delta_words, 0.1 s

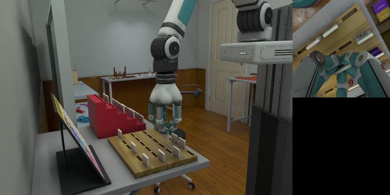R 56 251 663, 0 100 -1, -90 -1 -43, 12, tips 0 -12 145, 12 -6 146, 8 12 146, -8 13 146, -12 -6 146. Camera 324, -1 22 98, 100 3 0

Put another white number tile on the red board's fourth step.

R left 32 up 21 away 35 tipnear 1 tipright 1 close 12t500500500i497503498m498496498r501496498l503503499
